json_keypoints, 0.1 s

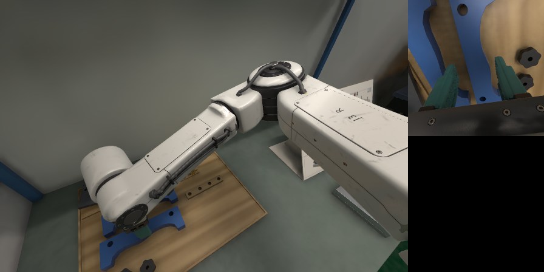R 745 186 76, 0 0 -100, -99 13 0, 55. Base. Head -35 42. Camera 511 147 540, 61 -42 -67, -57 -82 0
{"arm": {"points": [744.5, 186.1, 196.5, 781.7, 181.1, 76.5, 707.7, 191.0, 76.4]}, "base": [0.0, 0.0, 0.000], "head": [-0.609, 0.735]}

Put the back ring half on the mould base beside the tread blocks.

{"arm": {"points": [744.8, 186.1, 173.1, 782.0, 181.4, 53.1, 707.9, 190.7, 53.0]}, "base": [0.0, -0.2, 0.000], "head": [-0.607, 0.735]}
